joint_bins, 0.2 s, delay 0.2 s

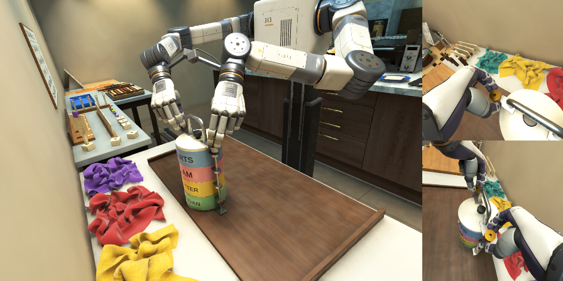R joints 86 18 -95 61 111 -47 -6, 670 13 250, -20 20 -96, 70 71 0, 28, tips 15 25 124, 24 68 125, 6 68 125, -10 41 64, -21 39 59. L joints 59 27 -54 87 23 -92 91, 691 178 253, 20 -20 -96, -70 -71 0, 27, tips 15 -26 124, 23 -67 126, 7 -69 126, -10 -43 56, -22 -42 51. Torso joints 797. Base. Camera 1019 556 488, -58 -69 -43, -73 68 -10

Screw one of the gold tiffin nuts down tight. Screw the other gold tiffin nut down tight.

129 128 127 130 126 129 131 58 128 131 128 128 125 128 128 125 128 128 127 128 128 128 128 128 128 128 128 129 128 127 55 128 125 128 128 133 128 127 133 127 128 130 134 129 129 134 128 128 128 128
